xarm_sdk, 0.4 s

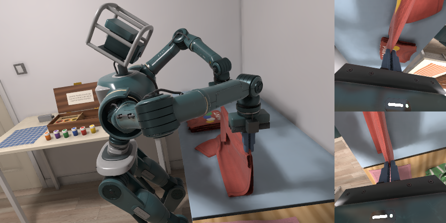R 443 -321 987, 0 0 -100, 100 -1 0, 5. L 444 78 986, 0 34 -94, -100 1 0, 4. Base. Camera 241 -934 1408, -6 92 -39, 99 0 -15
right.set_servo_cartesian([442.9, -321.2, 987.3, -179.9, -0.1, 89.2])
right.set_gripper_position(39)
left.set_servo_cartesian([443.9, 78.0, 985.6, 180.0, 19.8, -90.4])
left.set_gripper_position(27)
base.move(0.0, 0.0, 0.0)

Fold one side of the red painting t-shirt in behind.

right.set_servo_cartesian([482.5, -322.0, 944.9, -180.1, -0.1, 89.2])
right.set_gripper_position(53)
left.set_servo_cartesian([483.1, 78.0, 942.3, 180.2, 19.8, -90.3])
left.set_gripper_position(20)
base.move(-0.3, 0.1, 0.0)
